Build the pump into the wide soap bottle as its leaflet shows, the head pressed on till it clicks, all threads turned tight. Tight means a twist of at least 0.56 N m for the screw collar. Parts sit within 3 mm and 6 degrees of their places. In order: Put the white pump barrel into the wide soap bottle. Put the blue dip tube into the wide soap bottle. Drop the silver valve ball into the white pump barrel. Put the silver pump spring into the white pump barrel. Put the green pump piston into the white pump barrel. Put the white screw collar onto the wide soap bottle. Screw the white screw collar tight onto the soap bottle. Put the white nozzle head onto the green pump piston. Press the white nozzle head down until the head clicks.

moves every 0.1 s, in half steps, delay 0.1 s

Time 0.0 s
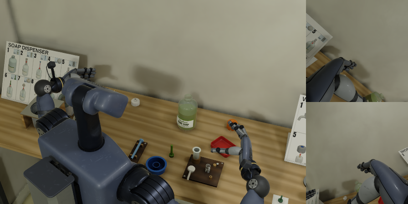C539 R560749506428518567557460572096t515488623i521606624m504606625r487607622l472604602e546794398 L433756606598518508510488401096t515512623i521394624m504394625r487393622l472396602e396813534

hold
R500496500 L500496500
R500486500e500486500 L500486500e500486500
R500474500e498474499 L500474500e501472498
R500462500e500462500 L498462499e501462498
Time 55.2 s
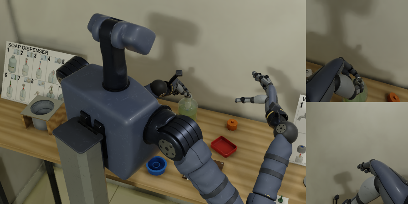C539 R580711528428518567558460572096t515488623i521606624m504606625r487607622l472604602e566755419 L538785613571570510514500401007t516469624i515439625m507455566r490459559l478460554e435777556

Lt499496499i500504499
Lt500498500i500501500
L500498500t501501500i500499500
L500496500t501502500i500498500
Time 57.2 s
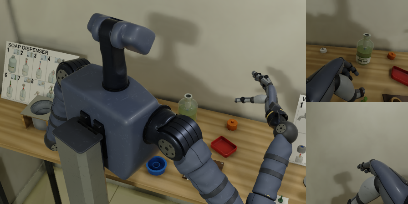C539 R580711527428518567558460572096t515488623i521606624m504606625r487607622l472604602e566755419 L514808570563578499499500400022t515478624i515428626m507456574r490460566l479461560e403775530

L487522471
L494510487499502502500
hold
hold
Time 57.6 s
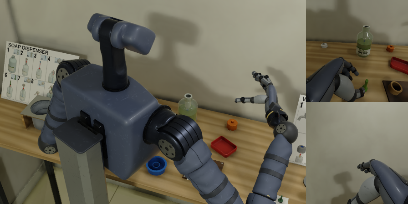C539 R580711527428518567558460571096t515488623i521606624m504606625r487607622l472604602e566755419 L511813562562579498497500400022t515478624i515428626m507456574r490460566l479461560e400774526

L509510501t500495500i500505500
L518522502t500496499i500504499
L526532500t500494499i500507499m500500497r500500498l500500498
L529536499t500499500i500502500m500500501r500500501l501500500
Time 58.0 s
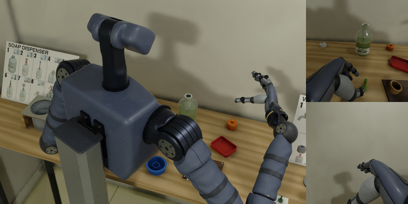C539 R580711527428518567558460571096t515488623i521606624m504606625r487607622l472604602e566755419 L512815563562579498496500400017t515475624i515431625m507456574r490460566l479461560e402774526

L524530499t500496499i500505499m500500499r500500499l500500499
L514518499t500501500i500499500m499500502r500500501l500500501
L506508499
Lt500502501
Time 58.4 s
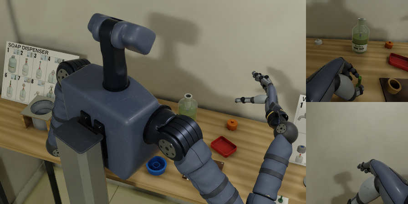C539 R580711527428518567558460571096t515488623i521606624m504606625r487607622l472604602e566755419 L517822562562579498496500400011t515472623i516435625m506456573r490460565l479461559e407776525

hold
hold
Lt500496500i499502500
Lt500495500i500503500
Lt500495500i500503500
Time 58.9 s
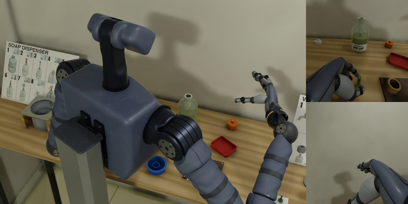C539 R580711527428518567558460571096t515488623i521606624m504606625r487607622l472604602e566755419 L518822562562579498496500400013t515473624i515433625m506456574r490460566l479461560e408776525

Lt500496500i500504500
Lt500496500
Lt500496500i500504500
Lt499496500i500504500
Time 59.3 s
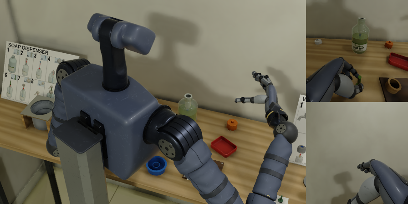C539 R580711527428518567558460571096t515488623i521606624m504606625r487607622l472604602e566755419 L517822562562579498496500400005t515467624i516438625m506456574r490460566l479461560e408776525

Lt499496500i500504500
Lt500496500i501504500
Lt500499500i500501500
Lt501496498i501505498m500500499r500500499l500500499
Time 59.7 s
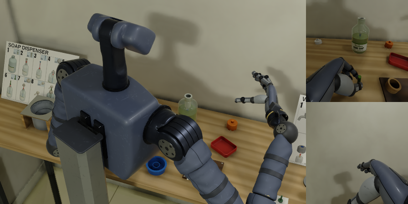C539 R580711527428518567558460571096t515488623i521606624m504606625r487607622l472604602e566755419 L518822562562579498496500400000t515464625i516441626m506456574r490460566l479461560e408776525

Lt501492497i501508497m500500497r500500497l501500497
hold
Lt501491498m500500497r500500497l501499497
Lm500500497r500500497l501499497
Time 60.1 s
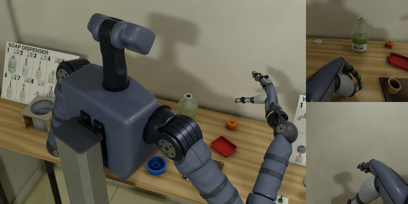C539 R580711527428518567558460571096t515488623i521606624m504606625r487607622l472604602e566755419 L517822562562579498496500400000t515463624i516442625m506456572r490460563l479461557e408776525

Lm500500497
Lt501492497m500500497r500500497l500500498
L500498500
L500486500m500500497r499499497l500500498
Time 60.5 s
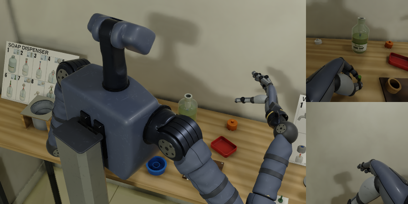C539 R580711527428518567558460571096t515488623i521606624m504606625r487607622l472604602e566755419 L517822562562579498496500400000t515463624i516442625m506456568r491460560l479460554e408776525

L499472502e496500510
L501454503m500500497l500499498e497500512
L503438511e501500514
L508434533m500499497r500499499l500499499e511504528
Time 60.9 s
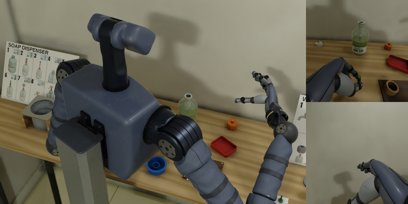C539 R580711527428518567558460571096t515488623i521606624m504606625r487607622l472604602e566755419 L518816563562579498496500400000t515463624i516442625m506456565r490459557l479460552e407776526

L515434559e522508549
L520434574e530506561
L520436578r500498499l500499500e533504565
L520438578e537500565
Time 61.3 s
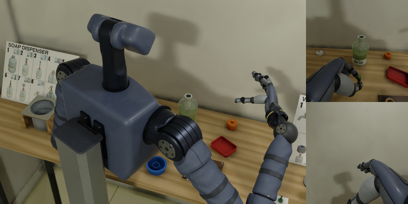C539 R580711527428518568558460571096t515488623i521606624m504606625r487607622l472604602e566755419 L520801573562579498497500400000t515463624i516442625m506455563r490458556l478459551e411778535

L520436578e539498566
L520436578e541494567
L521438576e542490566
L521438576e542486566
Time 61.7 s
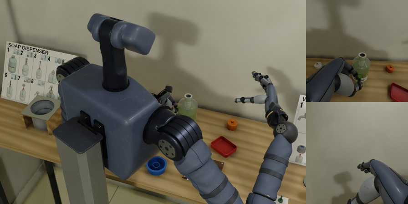C539 R580711527428518568558460571096t515488623i521606624m504606625r487607622l472604602e566755419 L525788590562579498496500400000t515463624i516442625m506455563r490457556l478458551e419777549

L520438578e543482564
L517442572e540480557
L514450561e533480549
L511464542e523484535
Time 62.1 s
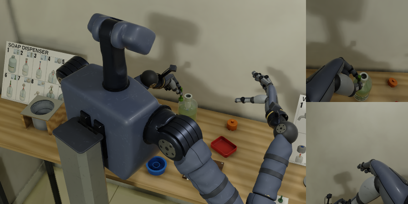C539 R580711528428518568558460571096t515488623i521606624m504606625r487607622l472604602e566755419 L529775607562579497496500400000t515463624i516442625m506455563r490457556l478458551e428773563

L508476526
L503490511
hold
hold
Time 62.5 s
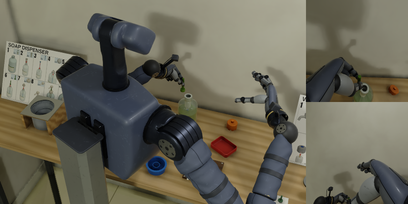C539 R580711528428518567558460571096t515488623i521606624m504606625r487607622l472604602e566755419 L531769613561579498496500400000t515462624i516442625m506455563r490457556l478458551e432771569

L514502499
L529508499503500499500
L532520498
L527528498
